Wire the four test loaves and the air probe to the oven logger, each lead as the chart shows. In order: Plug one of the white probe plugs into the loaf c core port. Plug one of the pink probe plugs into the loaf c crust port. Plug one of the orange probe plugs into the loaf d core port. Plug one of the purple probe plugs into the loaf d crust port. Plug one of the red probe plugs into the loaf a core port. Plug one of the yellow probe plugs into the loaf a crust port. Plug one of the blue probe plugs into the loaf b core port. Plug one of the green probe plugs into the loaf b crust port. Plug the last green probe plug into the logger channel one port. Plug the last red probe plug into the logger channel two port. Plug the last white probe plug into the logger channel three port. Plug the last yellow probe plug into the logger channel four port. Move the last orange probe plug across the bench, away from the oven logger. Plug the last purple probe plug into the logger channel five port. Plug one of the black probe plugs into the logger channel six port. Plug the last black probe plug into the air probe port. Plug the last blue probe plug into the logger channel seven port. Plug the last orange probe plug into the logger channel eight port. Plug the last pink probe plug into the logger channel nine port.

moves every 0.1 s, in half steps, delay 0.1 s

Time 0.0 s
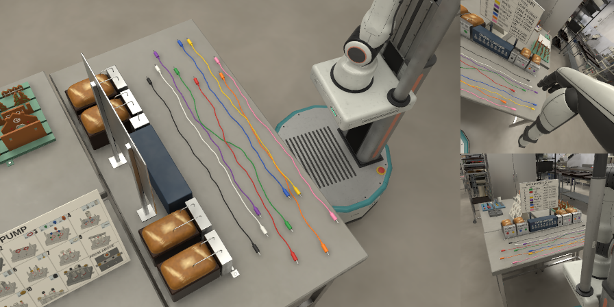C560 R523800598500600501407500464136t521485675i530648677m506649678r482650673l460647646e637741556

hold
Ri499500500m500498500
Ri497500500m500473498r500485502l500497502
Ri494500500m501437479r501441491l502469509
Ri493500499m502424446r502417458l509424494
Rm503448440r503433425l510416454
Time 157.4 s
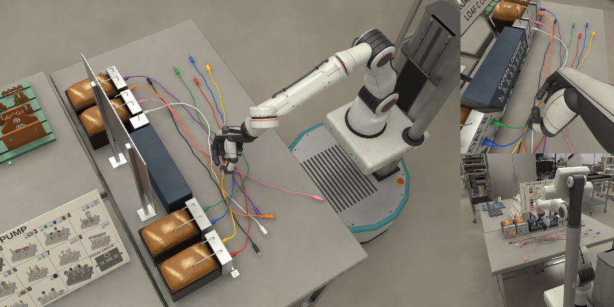C560 R496868457479581445459543580010t524544655i525589657m509562605r486557594l470555585e615785520

B514435500
B514436499
B514437500
B513439500
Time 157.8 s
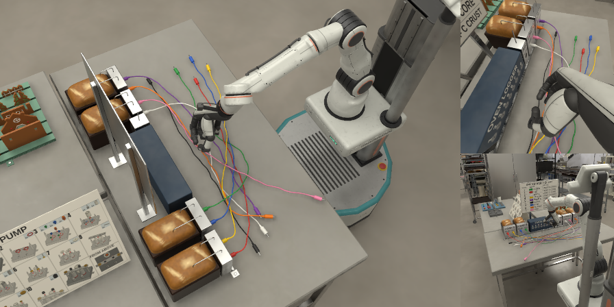C560 R476868479479581445459544580010t524544655i525589657m509562605r486557594l470555585e595785541

B512443500
B510451500
B509459500
B507466500
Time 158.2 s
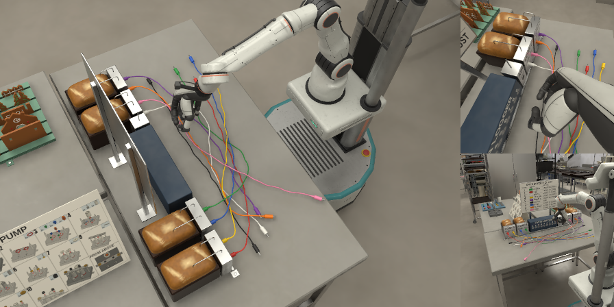C560 R462868494479581445459544580010t524544655i525589657m509562605r486557594l470555585e580785558

B505476500
B503487500
hold
hold
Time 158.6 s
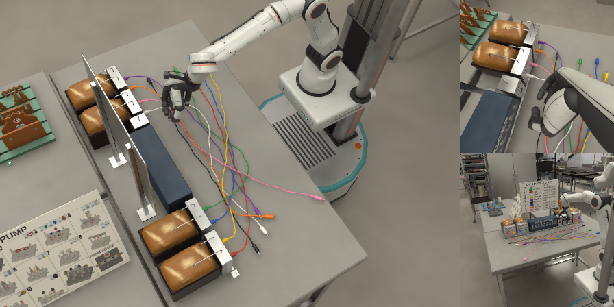C560 R456868501479581445459544580010t524544655i525589657m509562605r486557594l470555585e575785563

hold
hold
hold
R502502522
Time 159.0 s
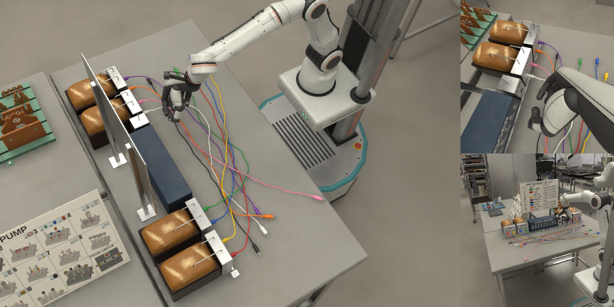C560 R456868501479581445459543580010t524544655i525589657m509562605r486557594l470555585e575785563

R503506544500502500500
R503508560504512498500
R503510562508524498500
R503510560510532498500
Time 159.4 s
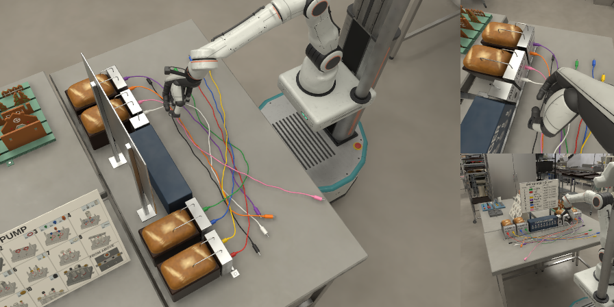C560 R457870512475582449467542584010t524544655i525589657m509562605r486557594l470555585e577784566

R505510556510534496500
R505508548512534496500
R505508544512536496500
R503508540512536496500
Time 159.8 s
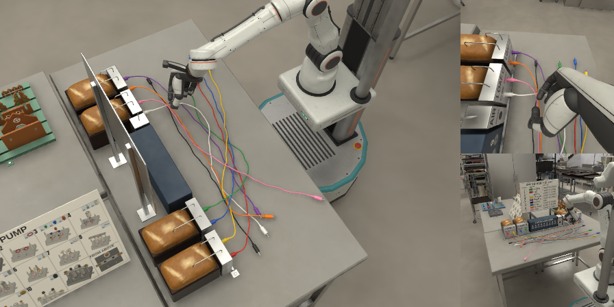C560 R457872523467586461487537592010t524544655i525589657m509562605r486557594l470555585e575785565

R503508538512536496500
R503508536512536496500
R503506534512534496500
R503508534512534496500
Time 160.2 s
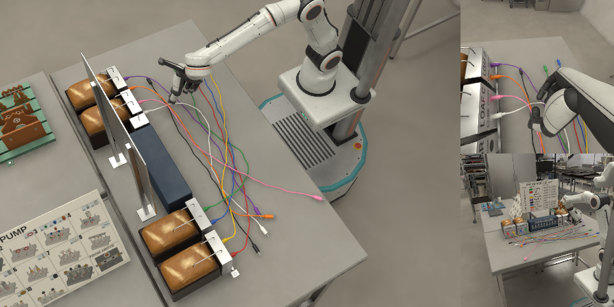C560 R457874532461589478514529595010t524544655i525589657m509562605r486557594l470555585e570788562

R501508534512534496500
R501508534512536496500
R501508534510536496500
R501508536510534498500
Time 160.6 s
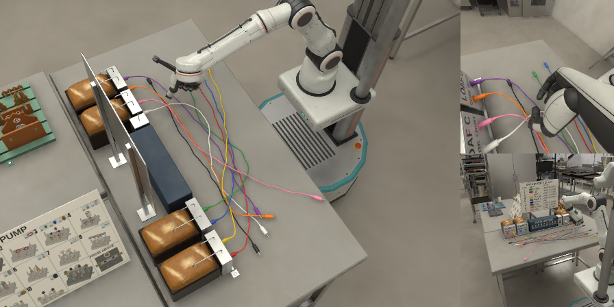C560 R457877541461592498542520588010t524544655i525589657m509562605r486557594l470555585e562793558

R501506536512534498500
R499508536512534496500
R499510536512534496500
R499510538510534496500
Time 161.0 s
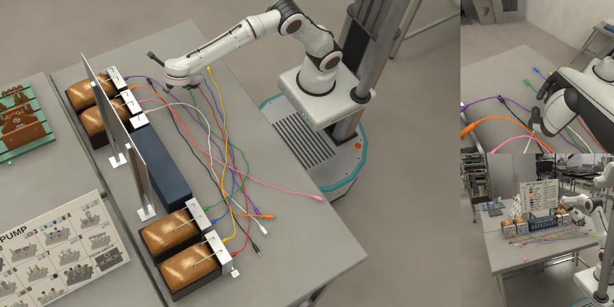C560 R457878550465592515564512576010t524544655i525589657m509562605r486557594l470555585e554799556

R499510542510536496500
R497512546512536496500
R497514548512534496500
R499518552512534498500
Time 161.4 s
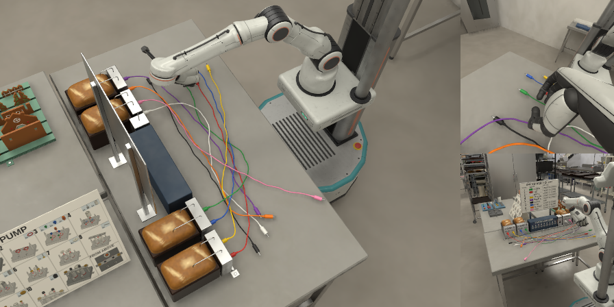C560 R457881561474591531582504557010t524544655i525589657m509562605r486557594l470555585e544808556

R499524552510530498500
R499530540506520498500
R500530524504510500500
R502518510502504500500
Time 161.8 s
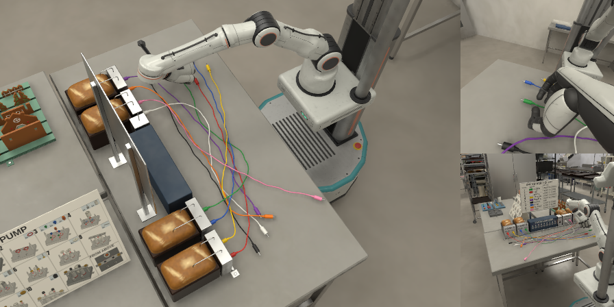C560 R457887570481590539590501543010t524544655i525589657m509562605r486557594l470555585e538814558

hold
hold
hold
hold
R504506518500496500500
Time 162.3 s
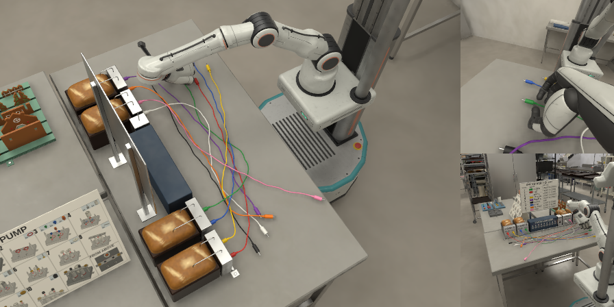C560 R457888570481590539590500543010t524544655i525589657m509562605r486557594l470555585e538814558

R507514532500492500500
R507520534500492500500
R505526526500492500500
R504530516
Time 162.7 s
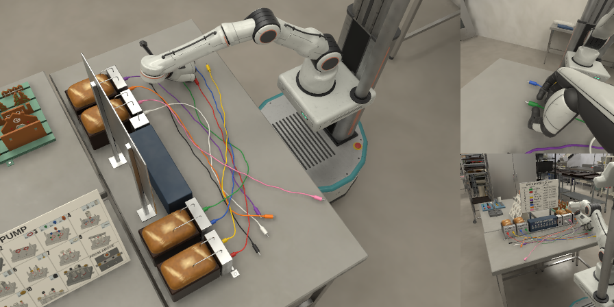C560 R458892576479590539588500547010t524544655i525589657m509562605r486557594l470555585e540811561

R504526506
R502514502
hold
hold
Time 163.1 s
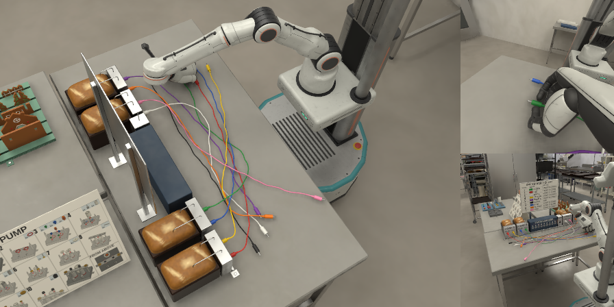C560 R458896577478590538587500549009t525545654i525588656m509562605r486557594l470555585e540811561

Rt499504501i500496501
hold
Ri500496500
Rt499503500i500495500
hold
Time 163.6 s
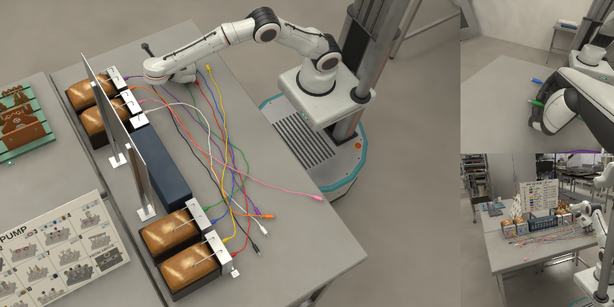C560 R458896577478590538587501549003t525549654i525583656m509562605r486557594l470555585e540811561

Rt499503500i500496500
Rt499498500i500501500
Rt500504498i501496498m500500498r500500498l500500498
Rt501509496i502490495m500499495r500500496l500500496
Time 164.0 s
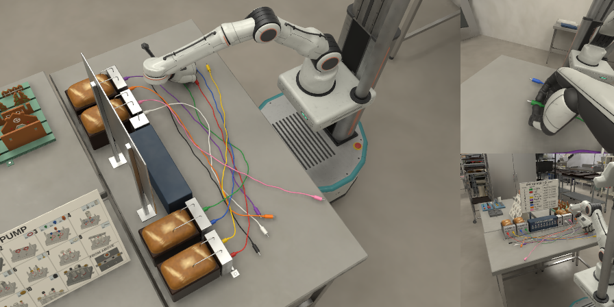C560 R458896577478590538587500549001t525550654i526581656m509562605r486557594l470555585e540811561

Rt501514494i503486493r500500496l501500496
R502496500i502488494m500500495r500500496l501501496
R502486500t501514494i502488494m500500495r500500496l501501496
R504468500t501513495i501490495m500500496r500501496
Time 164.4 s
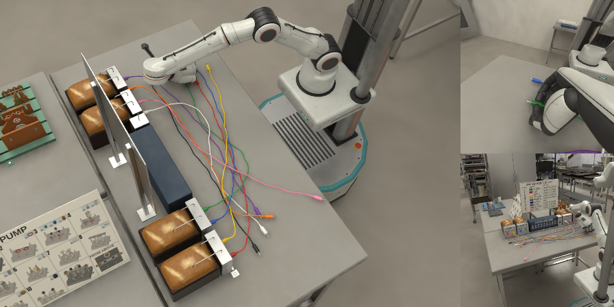C560 R458895577479590538587500549000t525551653i527578655m509561598r486557588l470556579e540811561

R504448496t501508497i501494497m500500496r500501496l501501497
R510440480498496502500t501506498i500495498m500500496r500501496l500501497
R519442454496488502500t501508497i501493497m500500496r500501496l500501497
R529454427496482502500t501507497i501494497m500501496r500501496l500501497
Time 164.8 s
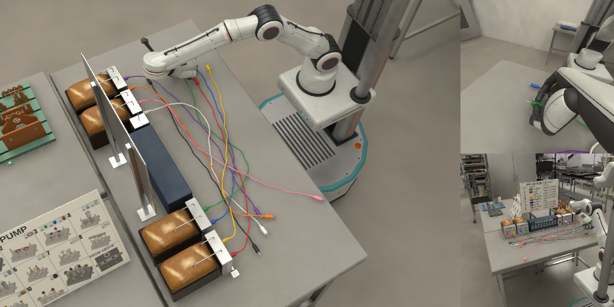C560 R460883572476590535585502553000t525552654i526579656m509561592r486558583l470557575e545805560

R536476411494478504500t501506497
R538490403492472504500t501508497i501493497m500502498r499502498l500501498
R540496405492470504500t502509496i502492496l500501499
R540498405490468504500t502511495i502490495r499502499
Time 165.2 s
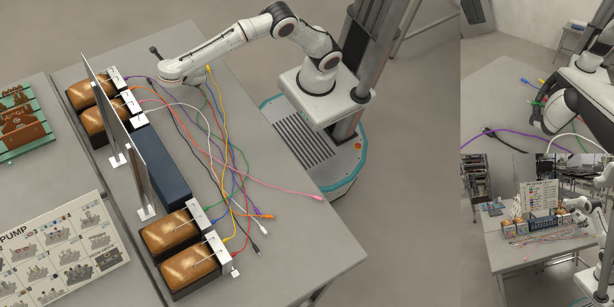C560 R467880551467591525573507568000t525552654i526579656m509563589r486560580l469559572e556798555

R538496405488466504500t502512494i502489494
R536496409488464504500t502514493i502487493
R536498413488464504500
R534498417488466506500t502515493i502486493
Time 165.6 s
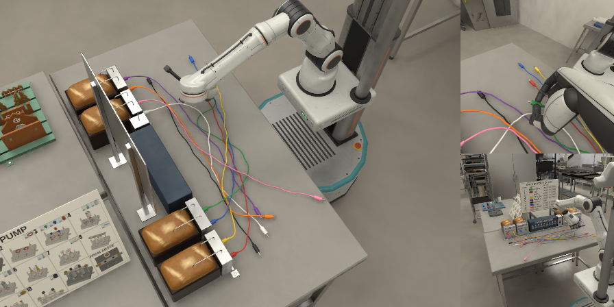C560 R474880529459591509551515584000t525552654i526579656m509564589r485561580l469559572e567792552

R532496419488466506500
R532496419486464504500
R530498423486464504500
R530498423488464504500
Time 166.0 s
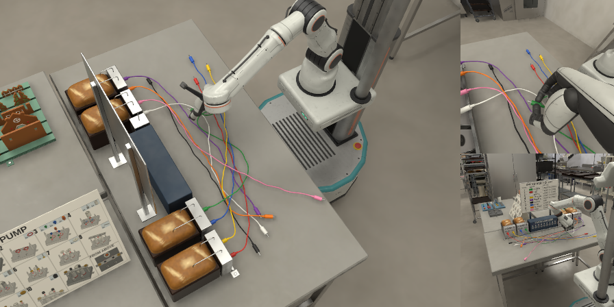C560 R480880512455589492530523593000t525552654i526578656m509564589r485561580l469559572e576788553

R532498421488464504500
R530496419488464504500
R530498417488464504500
R530498415488464504500
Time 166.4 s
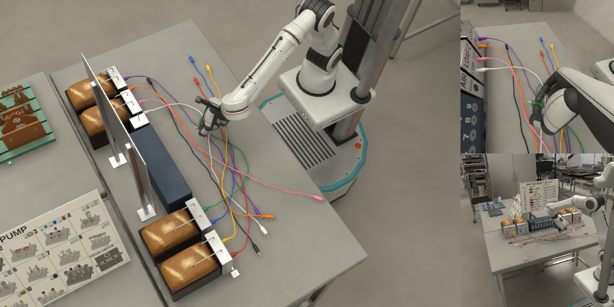C560 R488880490457586471500532595000t525552654i526578656m509564589r485561580l469559572e582786553

R532498413488464504500
R532498409488464504500
R532498405488466506500
R530498405488468506500
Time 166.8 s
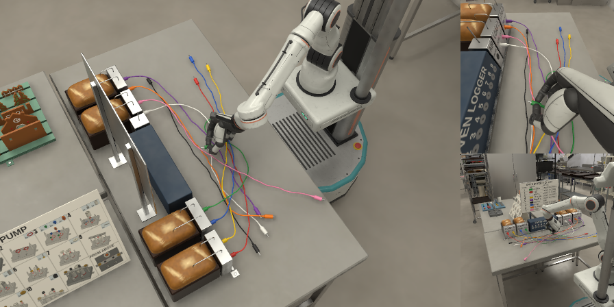C560 R494880471463582456477537590000t525552654i526578656m509564589r485561580l469559572e586786550

R528498407488470504500
R520500412490476502500
R506504420492480502500i503485492
R491510438494486502500
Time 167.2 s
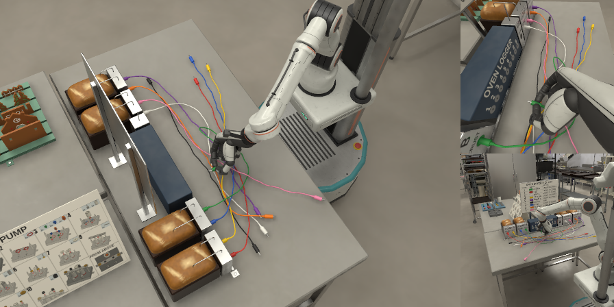C560 R500881448471578444458542580000t525552654i526578656m509564589r485561580l469559572e585788544

R477512460496492500500
R476508480496496500500
R484502494
hold
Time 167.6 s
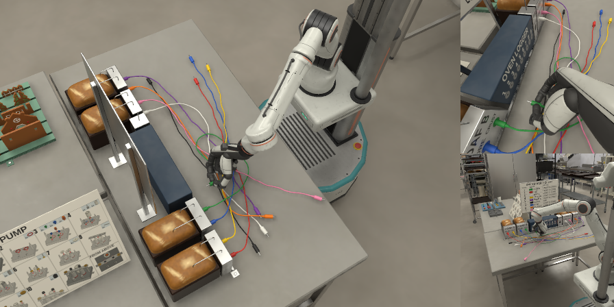C560 R497883441473577442455543578000t525552654i526578656m509564589r485561580l469559572e582791540

Rt501514494i502487493
Rt501509496i502491496m500501499r500501499
Rt500507497i501493497
hold
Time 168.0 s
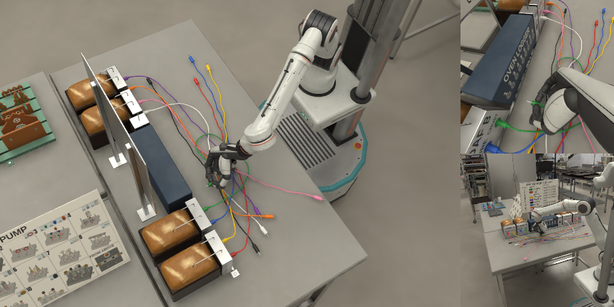C560 R496883441473576441455544578000t525552655i526578657m509564589r486561579l469559572e582791540

hold
R480496494506498492500
R460496483512494482500
R452498479512494480500t502509496i502491496m500499501
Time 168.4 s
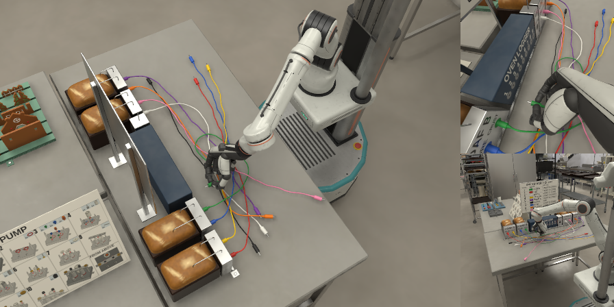C560 R494883440477579444456543579000t524552655i526578657m509565588r486561579l469559572e578795536

R458498481510496484500t502511495i502490495
R470496487504498492500t501512494i502489494
R478496490t501514493i502487493
R484498494498500500500t502515492i503486492
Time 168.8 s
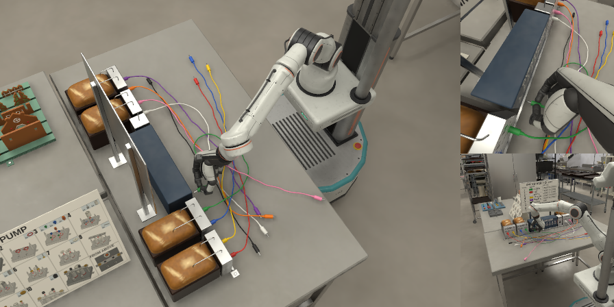C560 R486883436487585448458543580000t524552655i526578657m509564589r486561579l469559572e571804529

R488498494t502514493i503487493
R490496496t501510495i502491495m500501499
R492498498t501507496i501493496
R492498498i500493496
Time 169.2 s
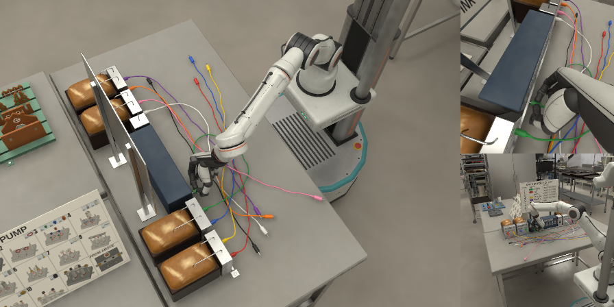C560 R483883435487584448458543580000t525552655i527578657m509564588r486561579l469559572e569806528

R494496496
R492496496t501509496m500500501
R492498496t502510496i502491496
R494498498t502511495i502490495
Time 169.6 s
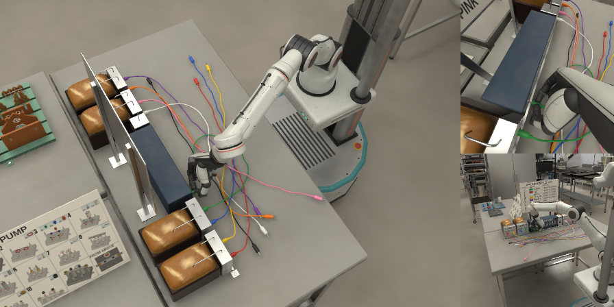C560 R482883434487584448458543580000t524552654i526578656m509565589r486561579l469559572e568808527

Rt502513494i502488493
R498498500t502514493i502487492
Rt503516493i503485492
Rt502512495i502489494
